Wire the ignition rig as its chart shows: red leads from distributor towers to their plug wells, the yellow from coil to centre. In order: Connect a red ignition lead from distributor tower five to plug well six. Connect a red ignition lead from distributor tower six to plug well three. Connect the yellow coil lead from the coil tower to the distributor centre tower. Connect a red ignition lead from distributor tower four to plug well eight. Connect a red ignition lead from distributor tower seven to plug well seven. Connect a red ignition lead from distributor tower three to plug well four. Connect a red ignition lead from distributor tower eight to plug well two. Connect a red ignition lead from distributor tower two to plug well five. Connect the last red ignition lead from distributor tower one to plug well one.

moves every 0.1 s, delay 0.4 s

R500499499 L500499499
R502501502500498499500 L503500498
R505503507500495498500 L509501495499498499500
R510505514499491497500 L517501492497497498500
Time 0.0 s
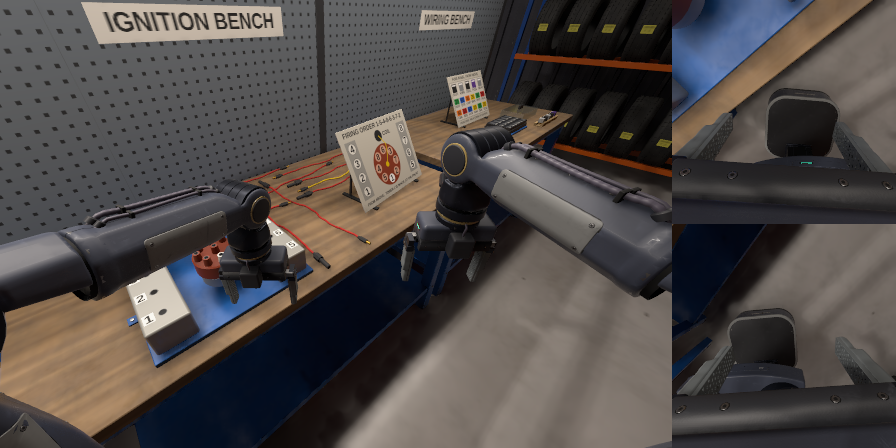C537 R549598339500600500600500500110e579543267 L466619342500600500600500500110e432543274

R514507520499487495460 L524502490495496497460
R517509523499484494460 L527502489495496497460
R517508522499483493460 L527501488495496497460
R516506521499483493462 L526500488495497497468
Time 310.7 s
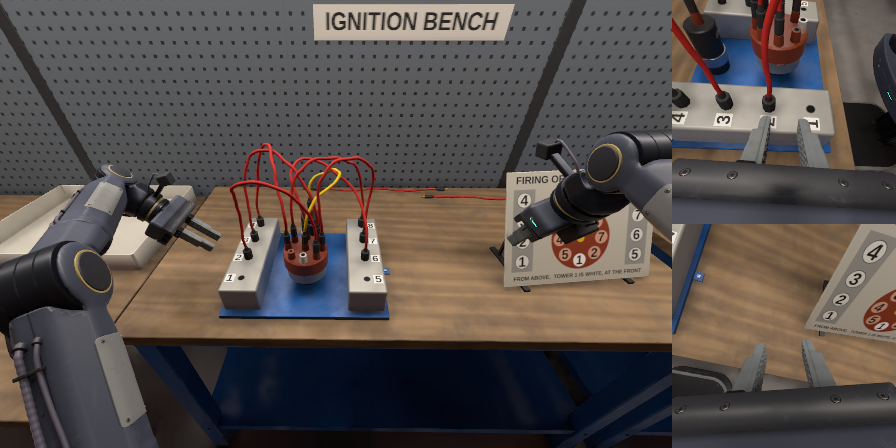C537 R591586354508587549591474531045e584543247 L431611376577563497496500400029e417568306

R517511510492489487500
R516510509492491488500
R512508507494493490500
R508505504497496494500 L500499498
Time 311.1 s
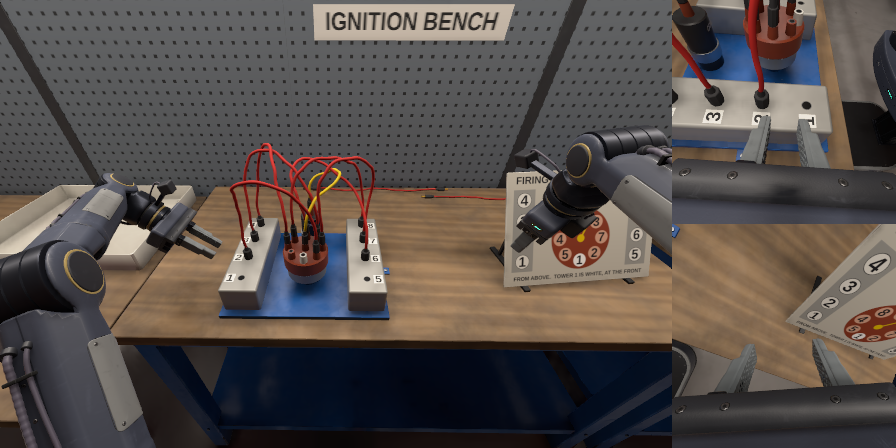C537 R598590358519589542578461549061e582542255 L431614374577563497496500400029e417566304

R504501501499498497500
hold
hold
hold
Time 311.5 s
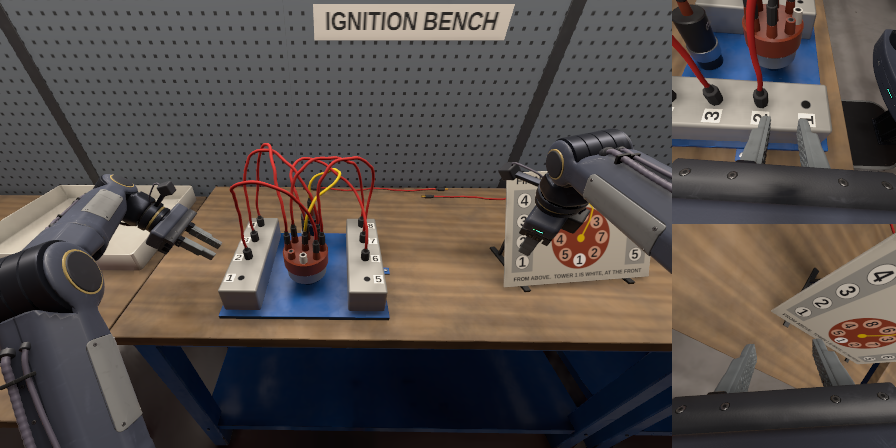C537 R604594362528589535563455563061e580543263 L431614373577564497496500400029e417566304

B501498503
R500500499 B503492512
B506482527
B510472542
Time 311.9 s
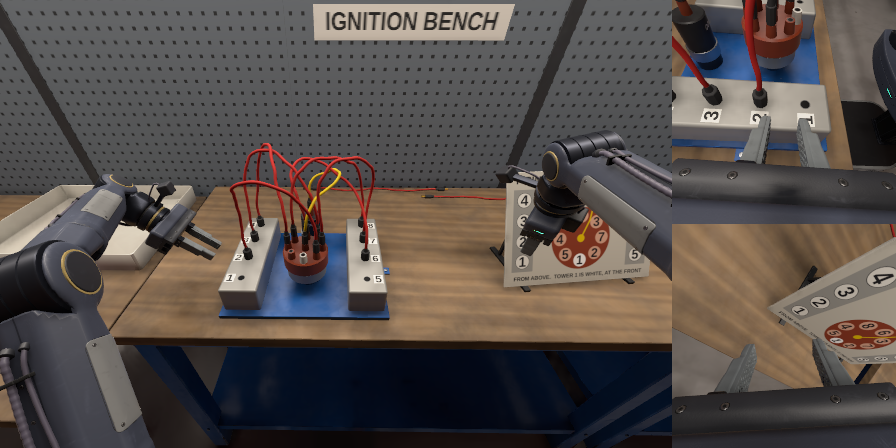C537 R605594362530589534561454565061e580543264 L431614373577564497496500400029e417565303

B514463555
B516457564
B518453571
B520451576
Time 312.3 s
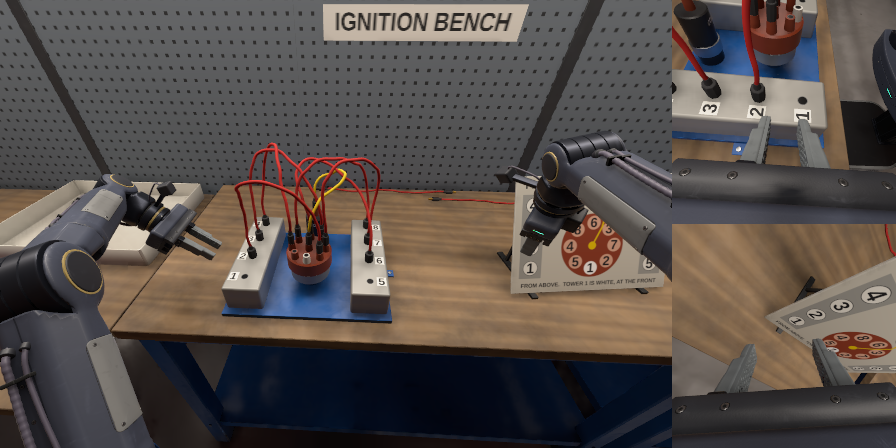C537 R605594362530589535561454565061e580543262 L431614373577563497496500400029e417566305

B520451576
B519453572
B517457564
B514463556
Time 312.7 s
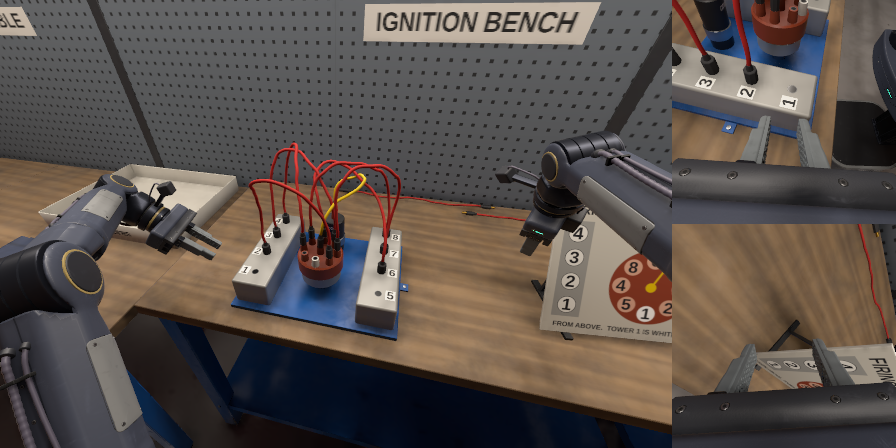C537 R605594363530589535561454565061e578543261 L431614373577564497496500400029e416566306

B510472543
B507482528
B503491514
hold
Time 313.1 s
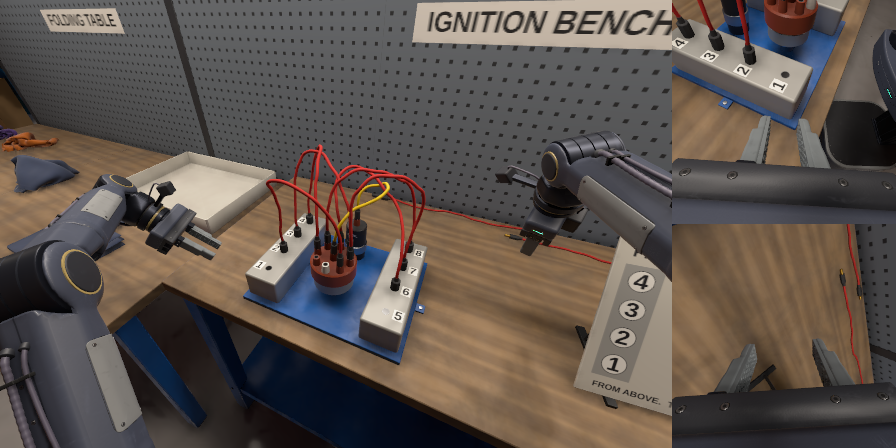C537 R605595362530589534561454565061e578543262 L431614373577564497496500400029e416566305

hold
hold
hold
hold
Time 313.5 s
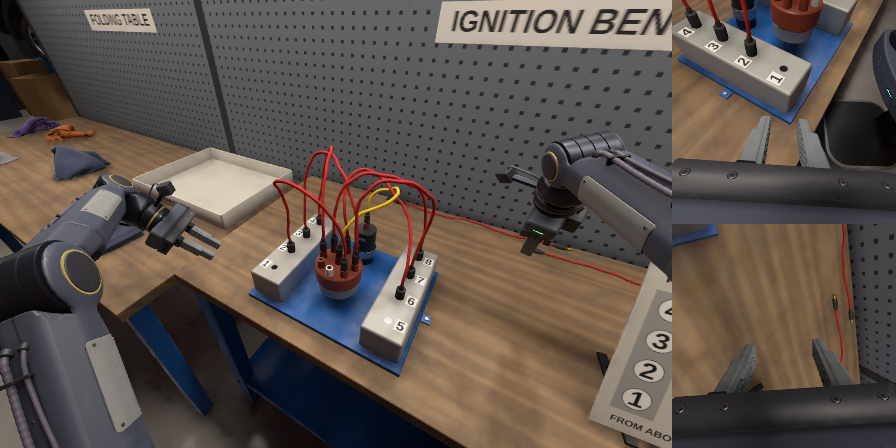C537 R605595362530589534561455565061e580543264 L431614373577564497496500400029e417565303

hold
R504501500499498498500 L501499498
R508504502497496495500 L501499497
R515508505495494492500 L502499497
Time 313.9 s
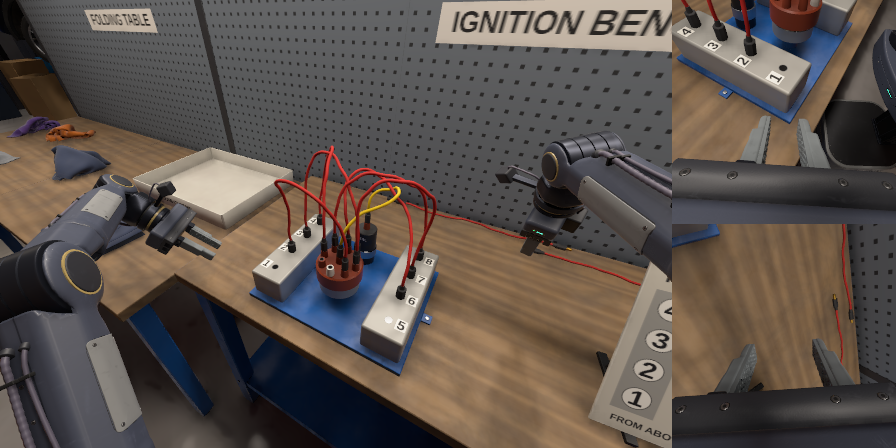C537 R605595362530589534561454565061e580543264 L431614373577564497496500400029e417566304

R520511508493493489500 L501500497500501500500
R523513511491491488500
R524512513491490487500
R526513515491491487500 L501499498
R527514516491491487500 L501499498
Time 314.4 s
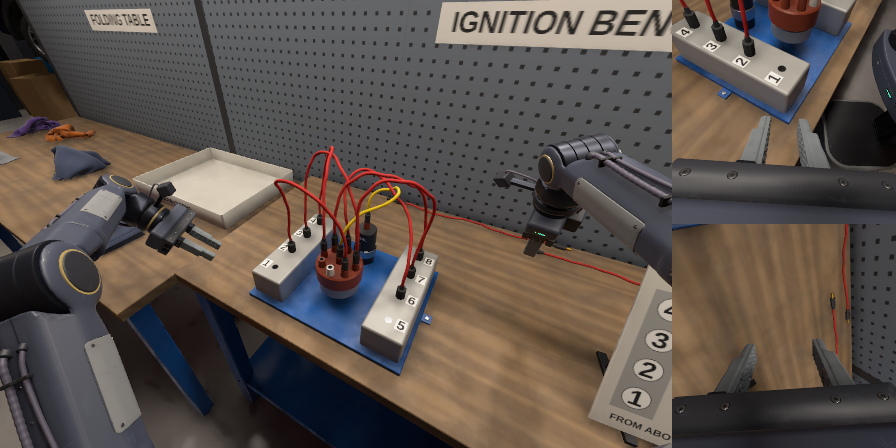C537 R608596364534588533555453570061e580543266 L432614373577564497496500400029e417565303

R528515519491491487500
R529514521491490487500 L500500499
R530515524490490487500
R531515526490491488500
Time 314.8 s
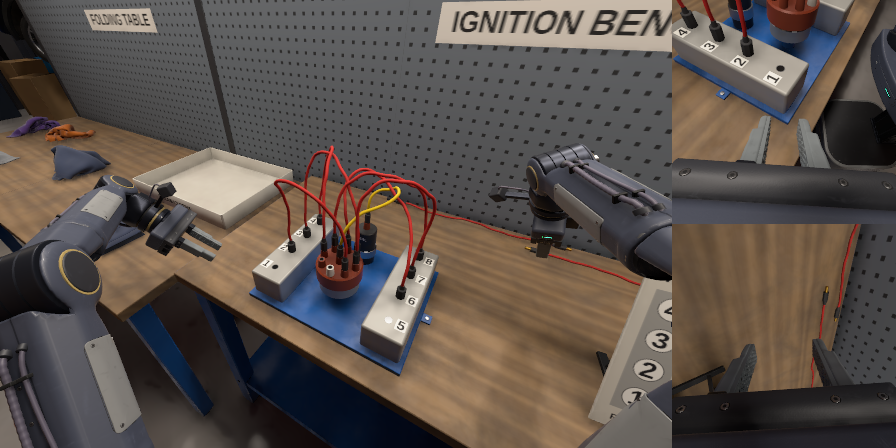C537 R618602369546585527536455582061e579545276 L432614372577564496495500400029e417565303

R533516529490491487500
R533517532490491487500 L501499498
R534518535490491487500
R533519537490491488500
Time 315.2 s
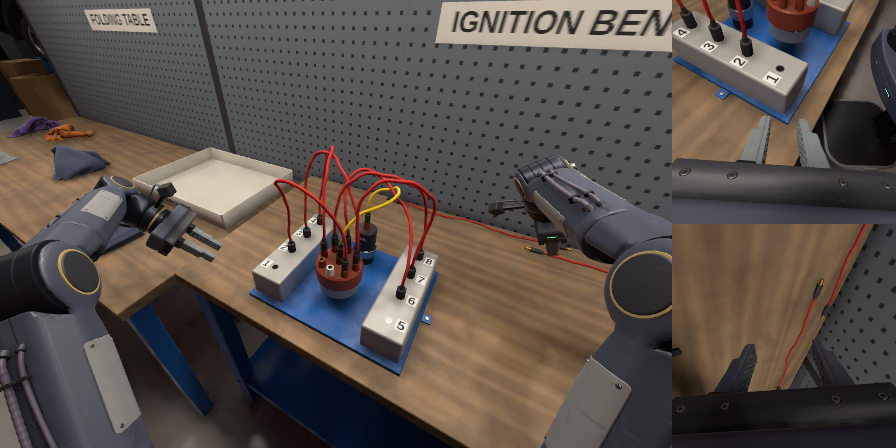C537 R630608379557579522516462591061e578551290 L432615372577564496495500400029e417565303

R531520536490491488500 L500500498
R528521534489492488500 L500501497
R523525528490493489500 L500501497
R517529522491494491500 L500500497
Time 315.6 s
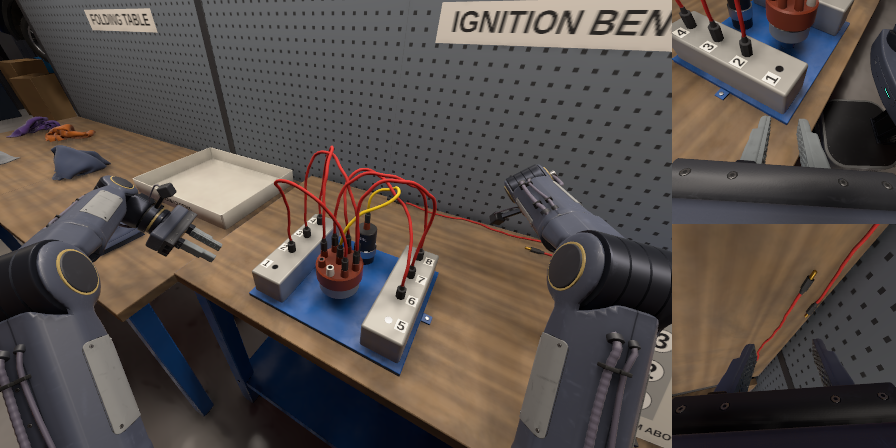C537 R643616392568571518499476597061e580563307 L432615372577564496495500400029e417564302

R510524512494496494500
R504518505497498497500
R501508501499499498500
hold
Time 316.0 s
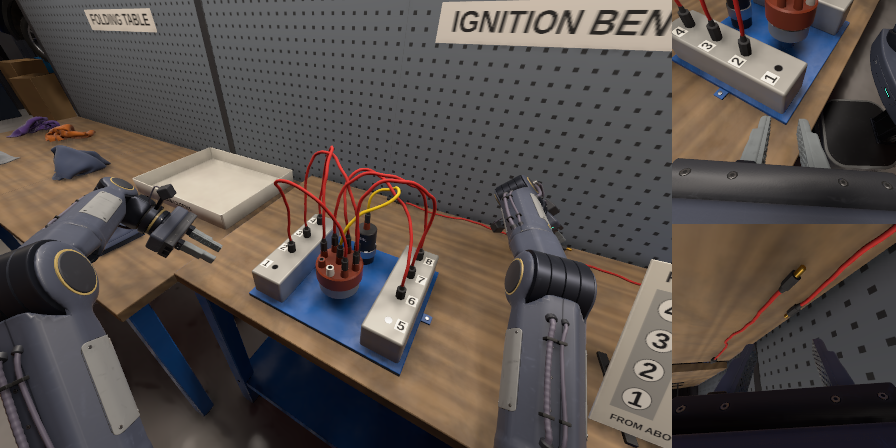C537 R656627407578561516484495599061e583592325 L432615371577564496495500400029e417564301

L500500499
hold
R500499498
hold
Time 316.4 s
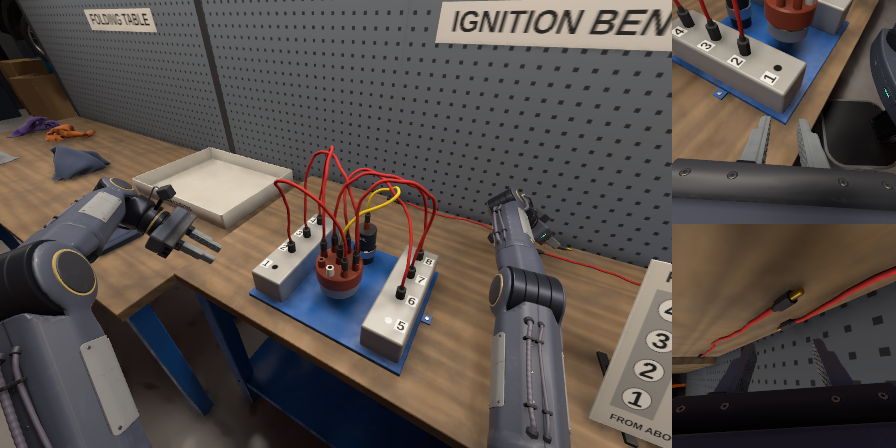C537 R658634410580558515481500598061e583599327 L432615371577564496495500400029e417564301

R500502498500500500494
R500507499500499500500
R500513500500498500500
R500517500501497500500
R499520500
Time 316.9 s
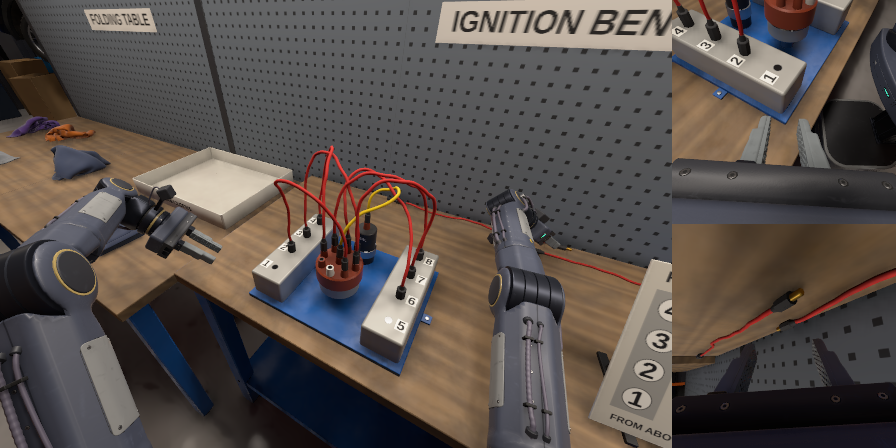C537 R658634410580558515481500598061e583599327 L432615371577564496495500400029e417564302

R499520499500498501500
R500516499
R500509499500500500500
R500505499
